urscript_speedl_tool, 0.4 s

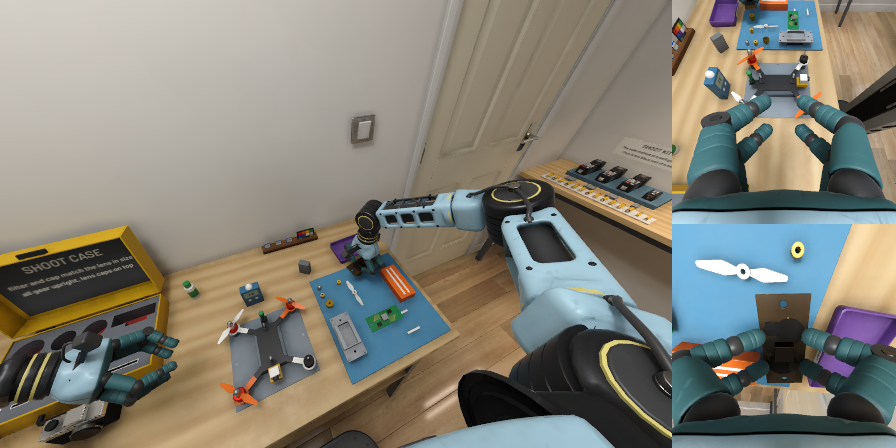R 88 601 467, -2 100 4, -61 -5 79, 31, tips 19 -24 109, 19 23 110, -19 24 110, -19 -23 109. L -319 471 142, 72 62 32, 41 0 -91, 26, tips 19 21 131, 19 -21 131, -19 -21 131, -19 21 131. Base. Camera 1461, 0 67 75, 100 0 0

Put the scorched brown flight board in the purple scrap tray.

speedl(in_tool([-0.082, 0.009, 0.042, -0.01, 0.00, 0.23]), a=5) # right
rq_move(219) # right
set_thumb([0.000, 0.000, 0.000]) # right
set_index([0.000, 0.000, 0.000]) # right
set_middle([0.000, 0.000, 0.000]) # right
set_ring([0.000, 0.000, 0.000]) # right
speedl(in_tool([0.001, 0.000, 0.001, 0.00, 0.00, 0.00]), a=5) # left
rq_move(197) # left
set_thumb([0.000, 0.000, 0.000]) # left
set_index([0.000, 0.000, 0.000]) # left
set_middle([0.000, 0.000, 0.000]) # left
set_ring([0.000, 0.000, 0.000]) # left
set_base([0.000, 0.000, 0.000])
